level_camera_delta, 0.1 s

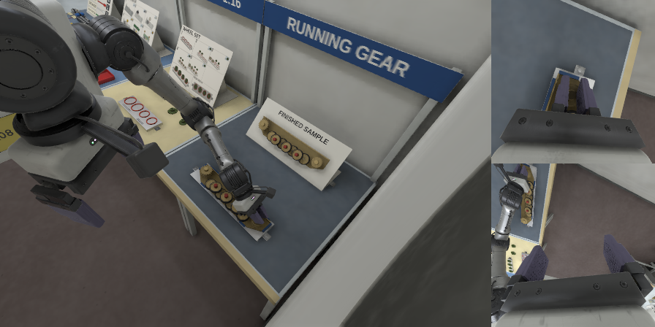R -162 263 186, 6 100 3, -26 5 -97, 94. L 88 735 389, 54 74 -41, -59 -1 -80, 16. Base. Camera 799, 4 76 65, 100 -5 0

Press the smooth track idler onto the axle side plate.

R500500500 L500513500500500500484 B500500500
